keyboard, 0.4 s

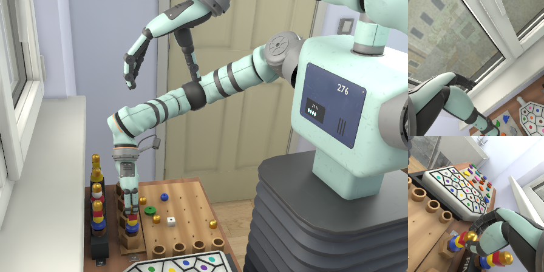R -134 579 741, 0 100 1, 15 1 -99, 14, tips 12 26 104, 20 53 105, 5 52 104. L -45 174 528, 0 100 0, 93 0 37, 81, tips 13 10 103, 18 -89 104, 3 -90 105. Base. Camera 705, 3 45 89, 100 -8 0

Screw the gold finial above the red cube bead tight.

R> d1 f1 e46 x14 thumb 0 -1 1 index -1 1 0 middle 0 1 1
